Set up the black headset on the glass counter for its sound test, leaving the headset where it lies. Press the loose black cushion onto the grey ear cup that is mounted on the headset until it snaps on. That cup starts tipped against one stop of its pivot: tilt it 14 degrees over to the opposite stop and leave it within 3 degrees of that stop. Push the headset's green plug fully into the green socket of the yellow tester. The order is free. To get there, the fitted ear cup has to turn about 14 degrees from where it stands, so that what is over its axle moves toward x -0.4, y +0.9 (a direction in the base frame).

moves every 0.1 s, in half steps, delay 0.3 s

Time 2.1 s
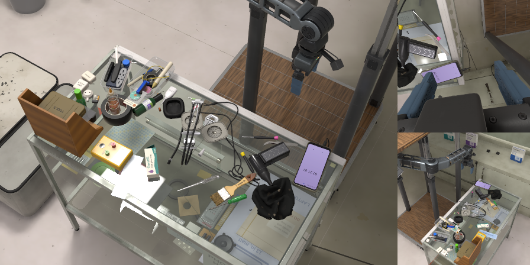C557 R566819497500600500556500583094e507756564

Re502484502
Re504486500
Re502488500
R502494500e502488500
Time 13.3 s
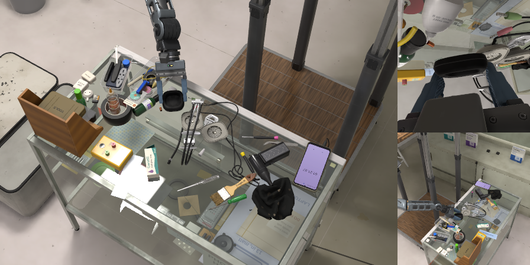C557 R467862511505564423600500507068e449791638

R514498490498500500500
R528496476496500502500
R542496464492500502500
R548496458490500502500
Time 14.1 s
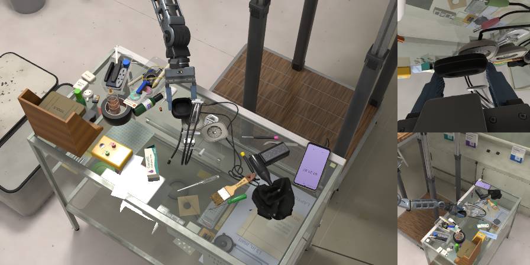C557 R477862501504559419600502507068e458799632

R516504488496500500500
R506510496
R504512500
R502510500
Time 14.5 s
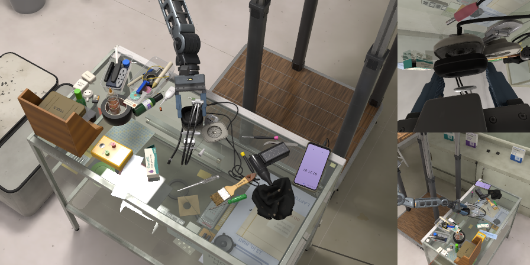C557 R483863496504555417600503507068e463803628

R500510498
R500518498
R500526498
R502534498
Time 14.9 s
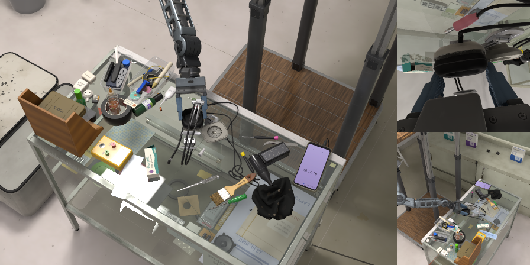C557 R483865495504554416600503507068e464804628

R502536498
R500532500
hold
hold
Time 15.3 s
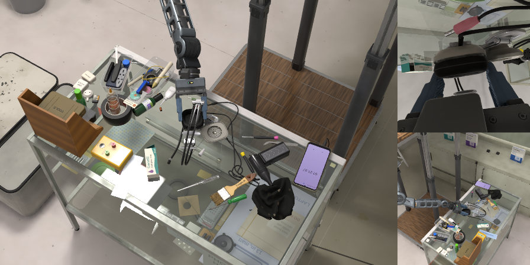C557 R483866495505552415600502507068e465805628

R500518504e506504496
R502508504
R502498504
R502490506
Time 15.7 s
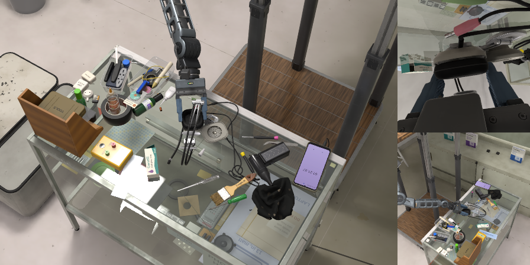C557 R483866495505553415600503507068e466806628

R502488504
hold
hold
hold
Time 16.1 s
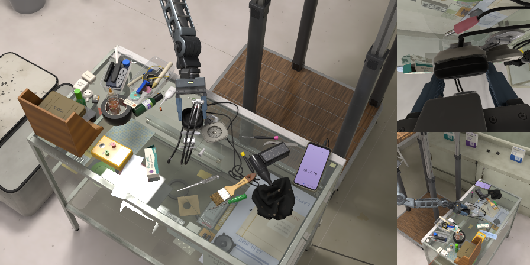C557 R483865496504555417600503507068e465805628

hold
Re508508504
R502496500e514516508
Re518520510
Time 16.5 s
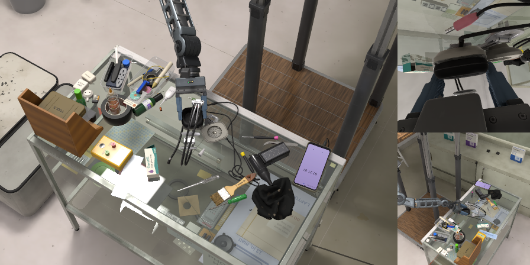C557 R483865496504555417600503507068e465805628

R502500500
R502506500e514514502
R502506498506500500500e504500490
R502500494516500498500e488476472
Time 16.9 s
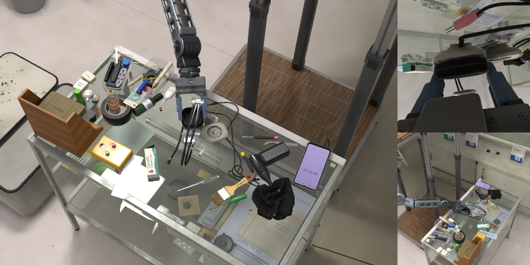C557 R483865495504555417600503507068e467808630

R502500492522500498500
R500502492524500498500
R500502494522500498500
R500502496520500498500e494472466
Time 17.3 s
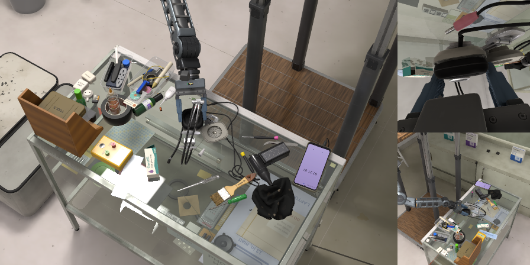C557 R483866494505563422600501507068e466804625

R502500498516500500500
R502500498510500500500e508498486
R502500498506500500500e508504494
hold
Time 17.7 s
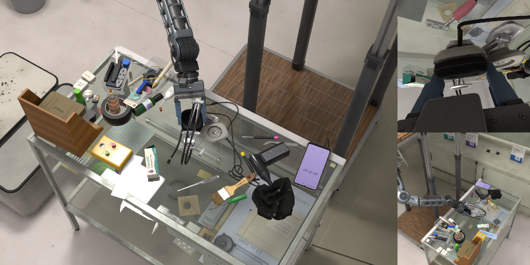C557 R483866493506573432600498507068e464797617

hold
hold
R502500500502500498500
R502500498506500498500e508502492
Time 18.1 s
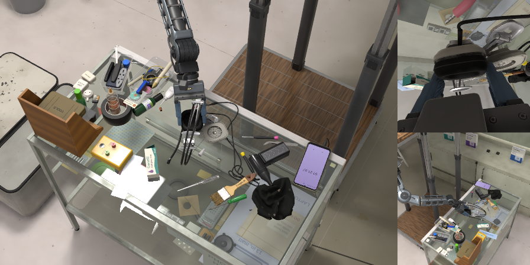C557 R483867493506575434600498507068e465798617

R504500498508500500500e512506492
R504500498506500500500e512506494
hold
hold
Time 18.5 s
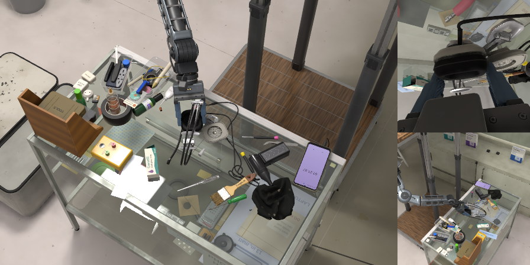C557 R483867492506577436600497507068e466798616

hold
R502500502500500498515
hold
hold
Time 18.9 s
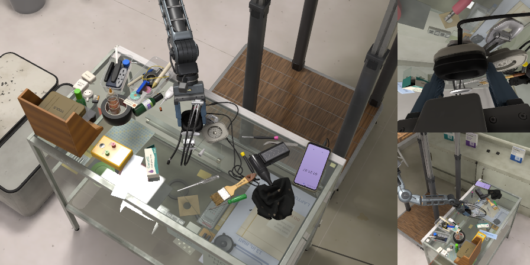C557 R483867492507578437600497507068e467799615

hold
hold
hold
R502488510e488494506
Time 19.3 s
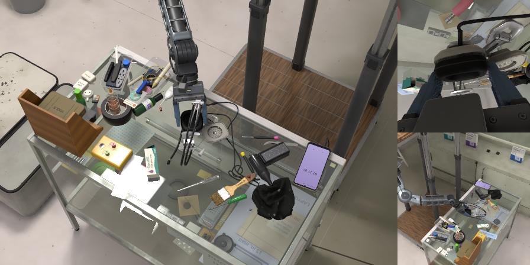C557 R483867492507578437600496507083e467799615

R500474528500502502500e472488524
R494464554500508500500e454482546
R495464578502516498500e453490568
R495470584502524498460
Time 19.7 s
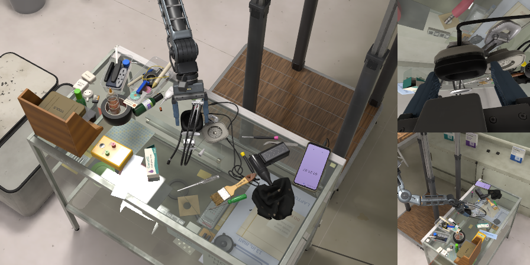C557 R482865495506578437600497506083e464797618

R499478570502532500460
R500488548504536498460
R502494530504538498500
R502498522502538500500
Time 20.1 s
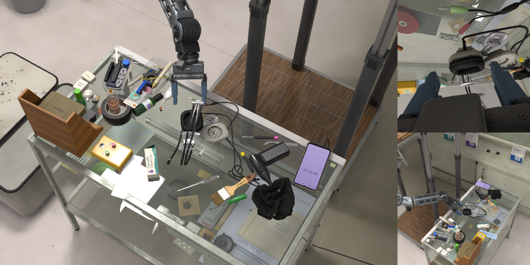C557 R481859511496578438599496489083e458800633

R504500520502538500460
R504500520502540498461
R504498520502540498500
R504500522502538500500
